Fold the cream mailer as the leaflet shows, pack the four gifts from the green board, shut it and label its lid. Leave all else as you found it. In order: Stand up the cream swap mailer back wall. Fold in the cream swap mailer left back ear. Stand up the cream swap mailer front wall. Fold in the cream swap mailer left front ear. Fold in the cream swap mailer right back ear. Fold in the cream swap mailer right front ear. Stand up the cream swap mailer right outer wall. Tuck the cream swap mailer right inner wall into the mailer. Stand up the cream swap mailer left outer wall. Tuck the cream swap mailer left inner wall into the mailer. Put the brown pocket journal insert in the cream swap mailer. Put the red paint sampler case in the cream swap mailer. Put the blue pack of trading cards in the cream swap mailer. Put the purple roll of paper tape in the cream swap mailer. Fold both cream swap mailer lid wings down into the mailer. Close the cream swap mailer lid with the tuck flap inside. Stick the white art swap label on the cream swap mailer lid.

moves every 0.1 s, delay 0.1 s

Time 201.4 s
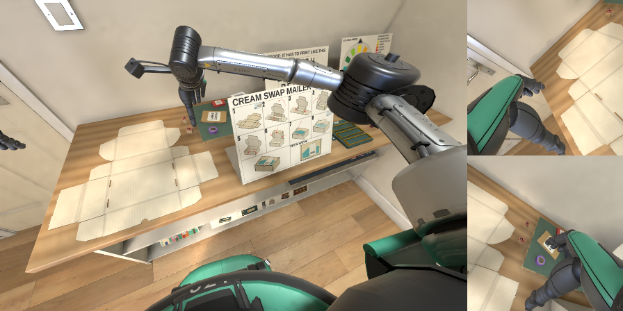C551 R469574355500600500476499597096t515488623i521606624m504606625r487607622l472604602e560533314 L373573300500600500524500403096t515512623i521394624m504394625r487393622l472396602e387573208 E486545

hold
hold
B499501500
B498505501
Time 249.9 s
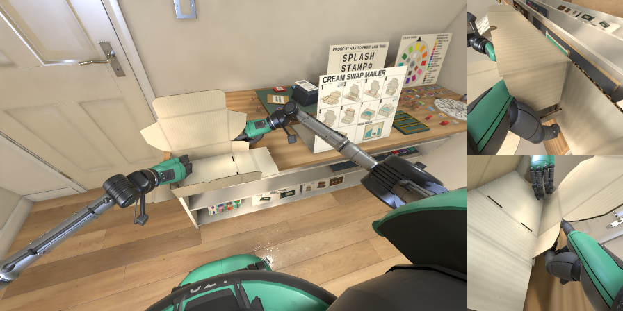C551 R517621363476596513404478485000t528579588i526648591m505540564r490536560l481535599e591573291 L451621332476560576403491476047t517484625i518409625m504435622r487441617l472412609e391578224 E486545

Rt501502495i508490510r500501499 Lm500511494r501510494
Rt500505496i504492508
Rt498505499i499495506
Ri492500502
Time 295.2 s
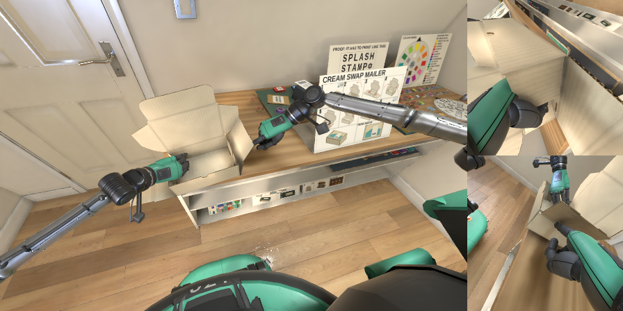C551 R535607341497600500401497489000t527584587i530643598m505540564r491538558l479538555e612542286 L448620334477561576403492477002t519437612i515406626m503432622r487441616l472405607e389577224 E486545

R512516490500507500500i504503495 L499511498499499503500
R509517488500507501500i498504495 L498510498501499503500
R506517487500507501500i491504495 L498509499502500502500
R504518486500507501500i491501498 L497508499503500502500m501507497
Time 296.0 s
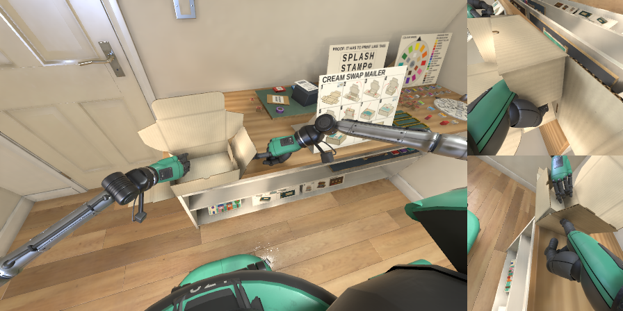C551 R540620332493600500401493507000t527584587i519646593m505540564r491538558l479538555e618541276 L448620334473558577404489475002t520436612i517405626m503432622r487440616l471405607e390578224 E486545

R499503500i509494508
Ri509496505
Ri509496505
Ri507499501
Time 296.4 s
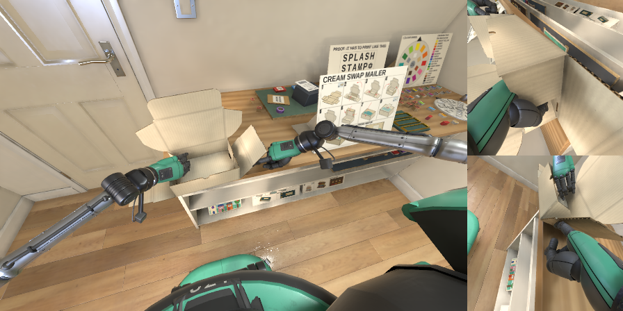C551 R540620332494600501400494508000t527584587i530639602m505540564r491538558l479538555e619541276 L448620334474558577404489476002t520436612i517405625m503432622r487440616l471405607e390578224 E486545

Ri503505494
R499499500i494504495
Ri491505495
Ri491505495
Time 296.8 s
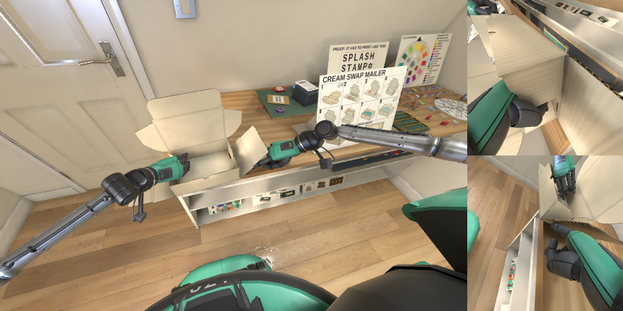C551 R540620332495600501400495508000t527584587i528640602m505540564r491538558l479538555e619541276 L448620334474558577404489476002t520436612i517405625m503432622r487440616l471405607e390578224 E486545

Ri491504495
Ri493504495
Ri497504495
R500500501i505503496
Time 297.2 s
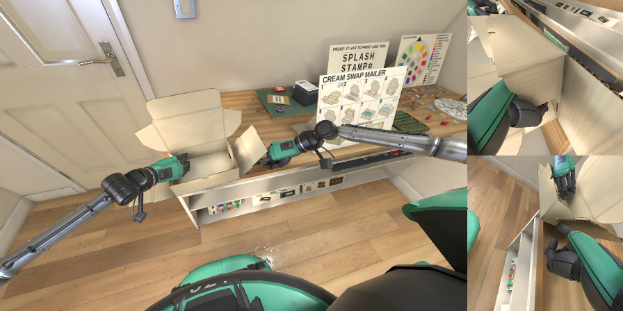C551 R540620332495600501400495508000t527584587i519643597m505540564r491538558l479538555e619541276 L448620334474558577404489476002t520436612i517405625m503432622r487440616l471405607e390578224 E486545

R499501504i510503496 L498507499502500502500
R498502506500499500500i510503496 L499507499500500504500
R498503508i510503496 L499507499499500505500
R498503508500498500500i509503495 L499507500498500505500
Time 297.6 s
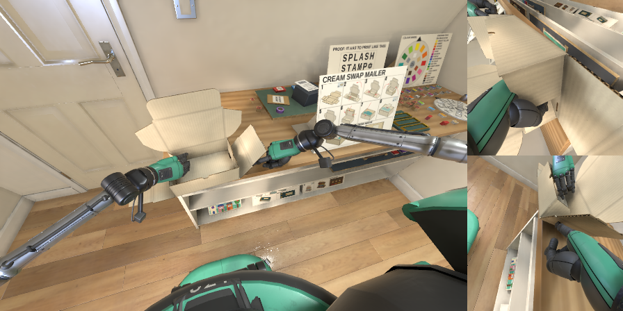C551 R540621334495600501400495507000t527584587i530645596m505540564r491538558l479538555e618542277 L448620334473559576404486476002t520435612i516405625m503432622r487440616l471405607e390578225 E486545

R498502509i505503495 L499506500498499505500
R498502508i499503495 L499506500497499505500t500488491
R498502507500499500500i491504495 L498506500497500504500
R498502505i491502498 L498506499497500504500
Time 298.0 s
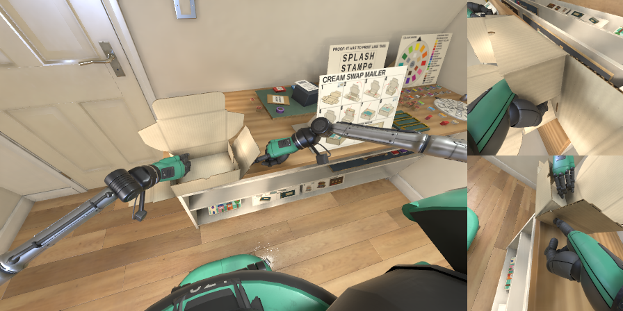C551 R539622337495600501400495505000t527584587i531646593m505540564r491538558l479538555e616544280 L448620334470560574405481477001t520434611i515405625m503432622r487441616l471405607e391578227 E486545

Ri490498503
Ri491494506 Lt499489492
R500500501i494493507
Ri500494507
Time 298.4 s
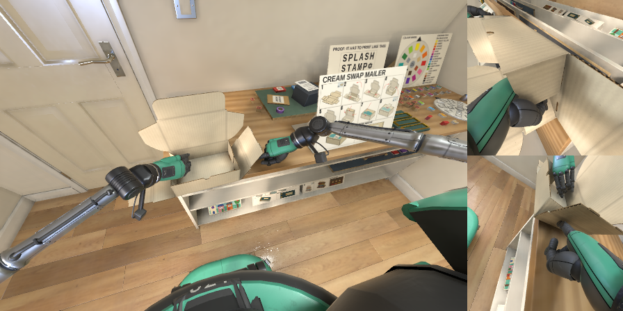C551 R539622337495600501400495505000t527584587i520642597m505540564r491538558l479538555e616544280 L448620334469560574405479477001t520434611i514404625m503431622r487441616l471405607e391578227 E486545

Ri508497504
Ri509500501
Ri510506494
Ri510508490
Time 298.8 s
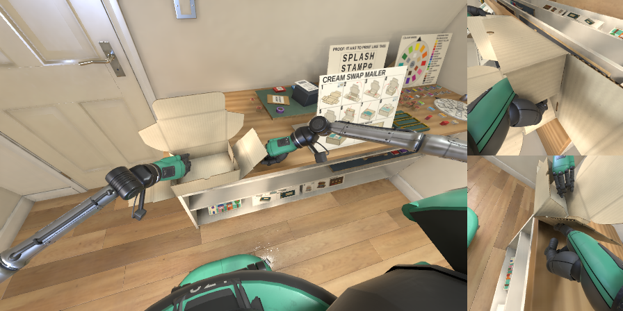C551 R539622337495600501400495505000t527584587i528640601m505540564r491538558l479538555e616544280 L448620334469560574405479477001t520433611i514404625m503431622r487441616l471405607e391578227 E486545

L498505500
Ri502504494 L497503500
Ri495504495 L497501500
Ri491502497 L497500500
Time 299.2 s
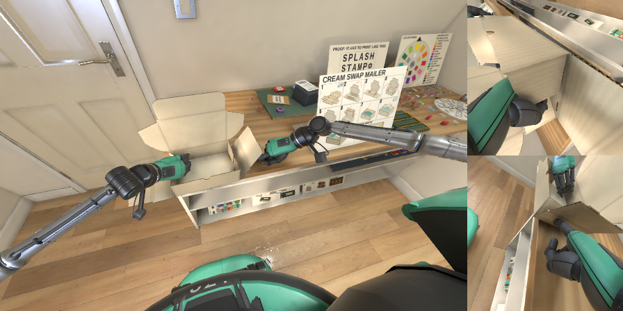C551 R539622337495600501400495505000t527584587i533645595m505540564r491538558l479538555e616544280 L448620334469560573405479477001t520433611i514404625m503431622r487441616l471405607e391578227 E486545

Ri490500500
Ri490497503
Ri493496505 L499501500
Ri498496505
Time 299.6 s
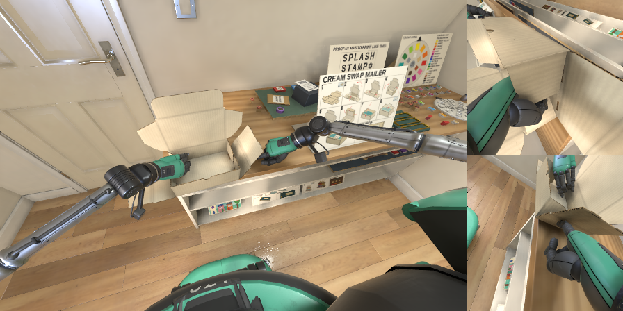C551 R539622337495600501400495505000t527584587i520643597m505540564r491538558l479538555e616544280 L448620334468560573405478477000t521433611i515404625m503431622r487441616l471405607e391578228 E486545

Ri506496505
Ri509499502
Ri510502499
Ri510505494
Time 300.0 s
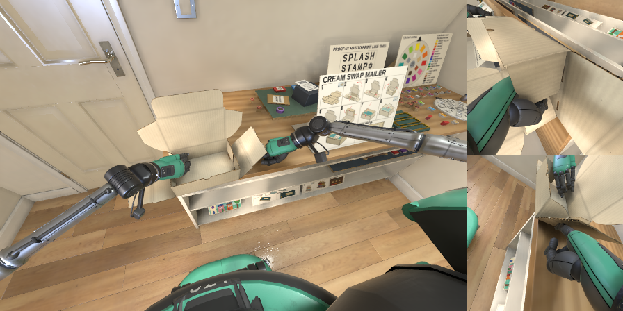C551 R539622337495600501400495505000t527584587i527640601m505540564r491538558l479538555e616544280 L448620334468561573405478477000t521433611i515404625m503431622r487441616l471405607e391578228 E486545

Ri509505493 L499501500499500500500
Ri504503495 L499500500497500501500t499489492
Ri497504495 L499499501495500501500
Ri491504495 L500499502494499502500
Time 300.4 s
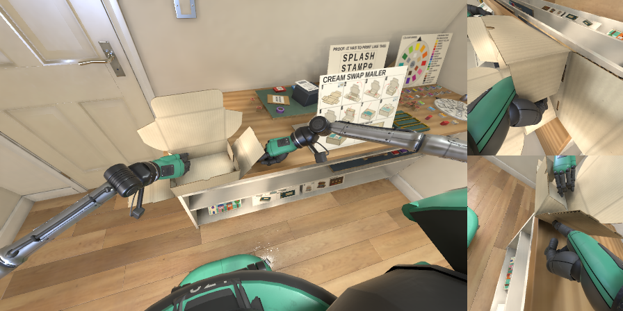C551 R539622337495600501400495505000t527584587i533642599m505540564r491538558l479538555e616544280 L448620334468562571405477478000t521433611i515403625m503431622r487441616l471405607e391577229 E486545

Ri491504495 L500500502494499502500
Ri491504495 L500500501495500501500
Ri493504495
Ri497504495
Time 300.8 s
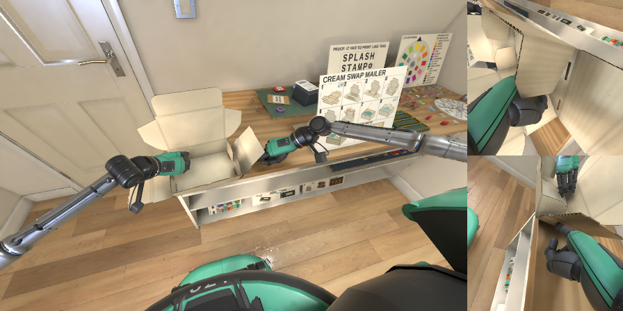C551 R539622337495600501400495505000t527584587i521644596m505540564r491538558l479538555e616544280 L448619335467567566406474480000t521432611i515403625m503431622r487442615l472405607e391576232 E486545

Ri503503495
Ri510503496
Ri510503496
Ri510500499
